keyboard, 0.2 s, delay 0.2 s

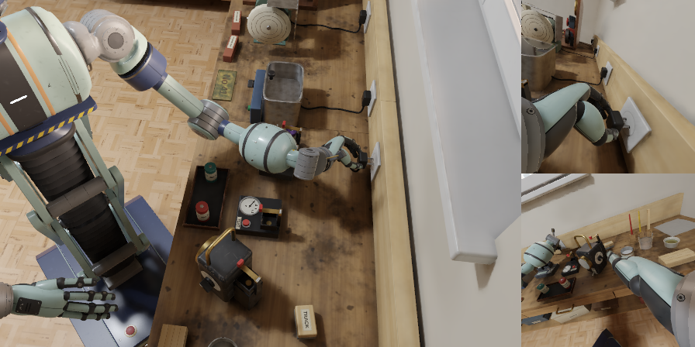R -362 882 343, 24 66 71, 90 12 -41, 28, tips 55 104 74, 26 141 101, 4 153 102, -18 145 98. L 298 977 731, 77 63 -2, -3 0 -100, 29, tips 16 -26 124, 23 -71 125, 6 -69 124, -10 -44 55. Camera 1918, 2 82 57, 100 -3 0

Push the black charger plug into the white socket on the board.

R> x1 L> d4 s1 x15
